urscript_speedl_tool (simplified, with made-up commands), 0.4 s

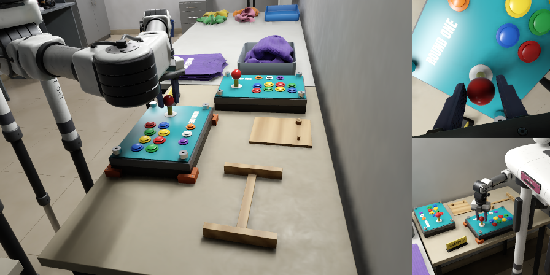R -139 380 838, 0 100 -1, -82 -1 -58, 41. Base. Camera 480, -4 52 85, 100 7 0

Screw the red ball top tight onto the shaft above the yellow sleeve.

speedl(in_tool([0.000, 0.000, 0.000, -0.01, -0.01, -2.10]), a=5)
rq_move(159)
set_base([0.000, 0.000, 0.000])
